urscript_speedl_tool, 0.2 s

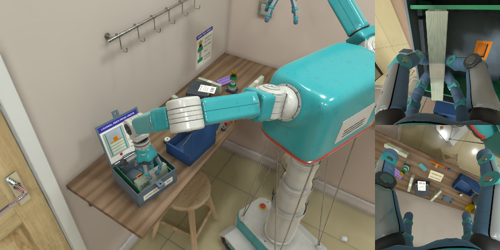R 353 476 1169, 0 100 0, -82 0 -57, 126, tips 0 -73 123, 72 0 123, 0 72 123, -72 0 123. L -140 919 767, 17 97 -18, -98 18 3, 25, tips 0 19 122, 20 0 122, 0 -20 123, -19 0 123. Base. Camera 1011, 0 66 75, 100 0 0

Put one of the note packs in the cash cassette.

speedl(in_tool([0.000, 0.000, 0.000, 0.00, 0.00, 0.00]), a=5) # right
rq_move(0) # right
set_thumb([0.000, 0.000, 0.000]) # right
set_index([0.000, 0.000, 0.000]) # right
set_middle([0.000, 0.000, 0.000]) # right
set_ring([0.000, 0.000, 0.000]) # right
speedl(in_tool([-0.008, 0.009, 0.072, 0.02, -0.01, 0.01]), a=5) # left
rq_move(234) # left
set_thumb([0.000, 0.000, 0.000]) # left
set_index([0.000, 0.000, 0.000]) # left
set_middle([0.000, 0.000, 0.000]) # left
set_ring([0.000, 0.000, 0.000]) # left
set_base([0.000, 0.000, 0.00])
